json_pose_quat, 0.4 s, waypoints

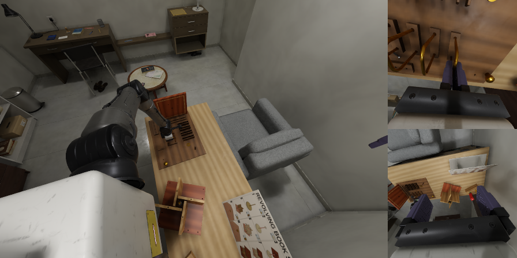R 627 4 741, 0 0 -100, 0 -100 0, 94. L 164 586 102, 0 0 -100, 1 -100 0, 5. Base. Head 71 58. Camera 182 65 1014, 17 50 -85, 95 -33 0
{"right": {"position": [0.627, 0.004, 0.741], "rotation": [0.000, -1.000, 0.000, 0.000], "gripper": 0.094}, "left": {"position": [0.164, 0.586, 0.102], "rotation": [0.000, -1.000, -0.007, 0.000], "gripper": 0.005}, "base": [0.000, 0.000, 0.000], "head": [1.239, 1.009]}

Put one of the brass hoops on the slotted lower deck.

{"left": {"position": [0.165, 0.579, 0.161], "rotation": [0.002, -0.999, 0.040, 0.000], "gripper": 0.000}}
